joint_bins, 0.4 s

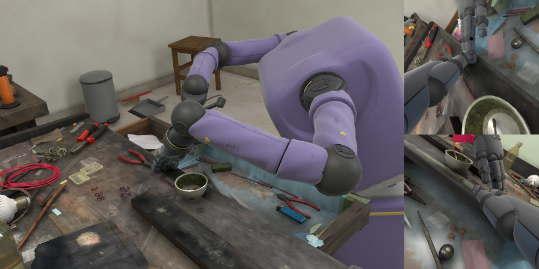R joints 122 -18 -92 68 -94 45 -144, 537 283 -15, -18 22 -96, 53 85 9, 26, tips 52 88 63, 26 130 84, 7 130 84. L joints 95 85 -52 107 103 -77 -34, 568 434 15, 5 18 -98, -60 79 11, 21, tips 52 -88 63, 26 -124 90, 7 -124 90. Torso joints 26. Camera 421 1183 525, 9 -88 -46, -100 -6 -8

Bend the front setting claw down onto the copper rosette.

128 128 128 128 128 128 128 35 128 128 128 128 128 128 128 128 128 153 111 112 105 134 112 99 77 128 128 128 128 118 118 128 128 128 128
